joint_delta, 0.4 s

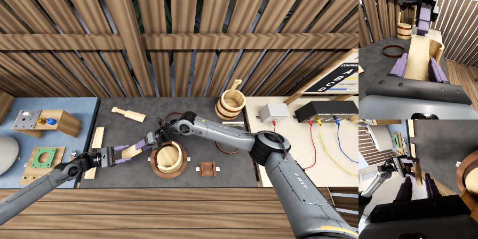R joints 56 12 -87 81 -40 8 -49, 381 186 1016, -22 78 -58, 15 -56 -81, 36. L joints 12 65 -63 85 -6 58 -149, 360 263 971, 26 -96 -12, -96 -26 0, 55. Torso joints 678. Base. Head 0 66. Camera 219 0 1708, 41 0 -91, 0 -100 0

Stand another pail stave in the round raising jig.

R491468490465512496489464 L500500500500500500500490 B500500500
